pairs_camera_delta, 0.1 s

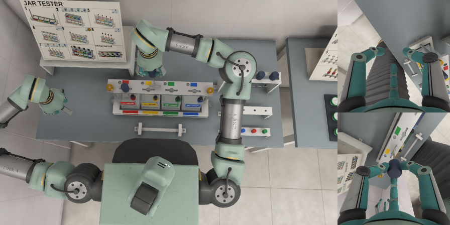R -64 -161 933, 0 24 97, -4 97 -24, 28, tips 0 -20 146, 20 12 146, -19 12 146. L -435 -19 1015, 0 24 97, 4 -97 24, 47, tips 0 31 147, 27 -16 147, -27 -16 147. Base. Camera 1283, 0 -24 -97

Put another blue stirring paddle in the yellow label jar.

R: position x=-30 y=+9 z=+6 rotation rx=+0.1 ry=-0.4 rz=+0.1 grip=-15 thumb thumb_x=+0 thumb_y=+18 thumb_z=-9 index index_x=-21 index_y=-12 index_z=-12 middle middle_x=+22 middle_y=-14 middle_z=-13 | L: position x=+0 y=+0 z=+0 grip=+1 index index_x=+0 index_y=+0 index_z=+0 middle middle_x=+0 middle_y=+0 middle_z=+0 | base forward=+0 left=+0 turn_left=+0.0
